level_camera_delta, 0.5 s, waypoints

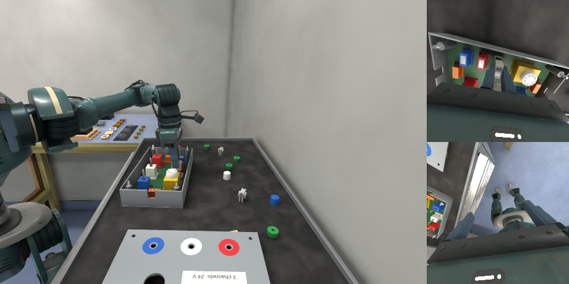R -386 156 313, 0 100 0, -71 0 -70, 110. L -106 317 618, 10 100 1, 1 0 -100, 14. Base. Camera 1457, 1 37 93, 100 -3 0

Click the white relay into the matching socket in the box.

R500500500 L501534500500501500492 B500500500
